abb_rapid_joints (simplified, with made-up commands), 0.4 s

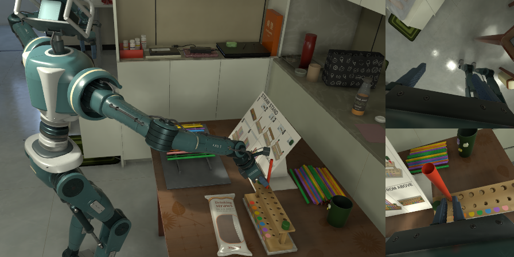R joints 68 85 -93 75 69 -30 38, 472 -675 897, 55 -33 -77, -50 -86 1, 14. L joints 1 103 9 110 106 -95 21, 353 440 1096, 0 0 -100, 0 -100 0, 110. Torso joints 425. Base. Camera -463 -1267 1766, 58 63 -52, 75 -66 4
T_ROB_R: MoveAbsJ [67.7,85.1,-92.8,75.2,69.0,-29.8,37.6], v10, fine, tool0;
T_ROB_R: g_MoveTo 13.8;
T_ROB_L: MoveAbsJ [1.5,102.7,8.9,109.7,105.5,-95.2,21.3], v10, fine, tool0;
T_ROB_L: g_MoveTo 110.0;
Set_torso [424.7];
Set_base [0.0,0.0,0.0];

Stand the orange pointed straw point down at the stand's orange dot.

T_ROB_R: MoveAbsJ [65.0,91.8,-92.3,98.7,44.0,-39.0,46.9], v300, fine, tool0;
T_ROB_L: MoveAbsJ [1.0,103.0,9.1,109.6,105.6,-95.0,21.2], v10, fine, tool0;
Set_base [-0.1,-0.1,0.0];
